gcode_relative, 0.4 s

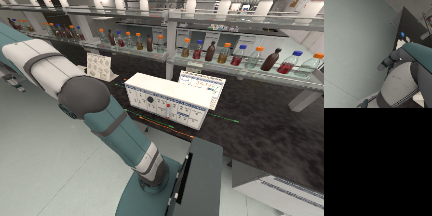R 662 4 1347, 2 4 -100, 100 -8 2, 50, tips 15 1 125, 15 89 124, 6 43 74. Base. Head -66 46. Camera -27 99 1595, 29 -64 -72, -91 -41 0

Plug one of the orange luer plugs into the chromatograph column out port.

G91 G1 X-45.7 Y-53.2 Z-64.2 A4.2 B-1.8 C-11.5 S28.7
M100 (thumb) 0.3 11.6 -15.5
M100 (index) 1.7 -15.5 -10.8
